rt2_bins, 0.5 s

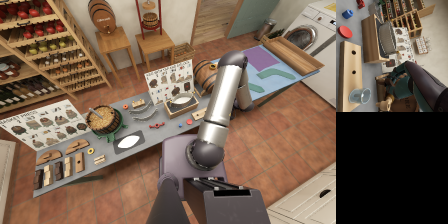R 474 -231 167, 55 -7 -83, 38 91 17, 8, tips 16 33 125, 24 56 125, 7 56 125, -10 41 59, -22 41 53. Base. Camera 5 151 912, 45 -1 -89, -2 -100 0

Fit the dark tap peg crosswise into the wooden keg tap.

0 150 102 138 128 131 58 255 128 128 128 128 128 128 128 128 128 128 128 128 128 128 128 128 128 128
